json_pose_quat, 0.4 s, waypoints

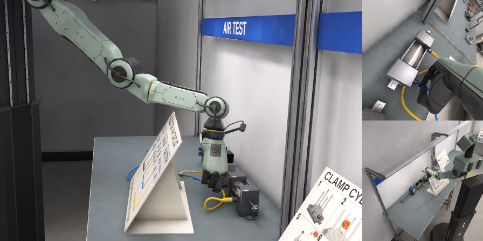R 721 12 45, -26 31 -92, 38 -84 -39, 0, tips 21 44 127, 25 68 130, 8 54 76, -14 52 67. Base. Camera 1144 -1321 565, -37 91 -21, 92 38 3
{"arm": {"position": [0.721, 0.012, 0.045], "rotation": [0.184, -0.954, -0.217, 0.092], "gripper": 0.000, "thumb": [0.021, 0.044, 0.127], "index": [0.025, 0.068, 0.130], "middle": [0.008, 0.054, 0.076], "ring": [-0.014, 0.052, 0.067]}, "base": [0.000, 0.000, 0.000]}

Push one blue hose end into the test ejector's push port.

{"arm": {"position": [0.732, 0.020, 0.046], "rotation": [0.127, -0.964, -0.222, 0.069], "thumb": [0.025, 0.064, 0.115], "index": [0.029, 0.048, 0.117], "middle": [0.008, 0.053, 0.076]}, "base": [0.000, 0.000, 0.001]}
